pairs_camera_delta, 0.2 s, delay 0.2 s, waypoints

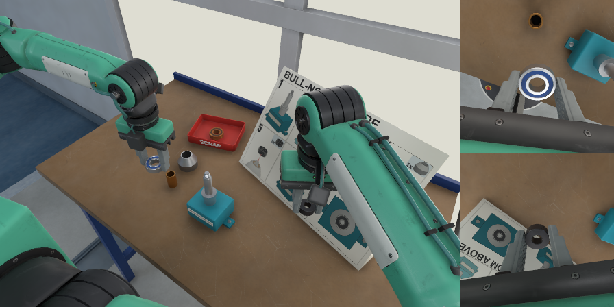R 142 96 563, 3 71 70, -100 -2 7, 29. L -174 20 705, 2 71 70, 93 24 -28, 45. Base. Camera 1480, -2 -71 -70

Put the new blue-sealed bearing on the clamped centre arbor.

R: position x=+0 y=+0 z=+0 rotation rx=+0.2 ry=+0.2 rz=+0.5 grip=-10 | L: position x=+79 y=-16 z=-44 rotation rx=+0.0 ry=+0.2 rz=-0.1 grip=-10 | base forward=+0 left=+0 turn_left=+0.0
